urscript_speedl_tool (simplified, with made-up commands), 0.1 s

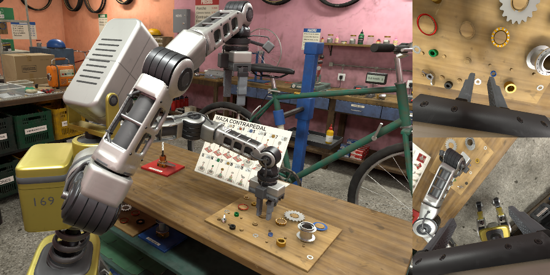R 79 164 883, 0 100 0, 23 0 -97, 110. L 216 586 993, 0 100 1, 74 1 -67, 27. Base. Camera 661, 1 31 95, 100 -3 0

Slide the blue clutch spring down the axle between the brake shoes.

right: speedl(in_tool([0.000, 0.000, 0.000, 0.00, 0.00, 0.00]), a=5)
right: rq_move(0)
left: speedl(in_tool([-0.015, 0.086, 0.081, 0.00, 0.00, 0.00]), a=5)
left: rq_move(191)
set_base([0.000, 0.000, 0.00])
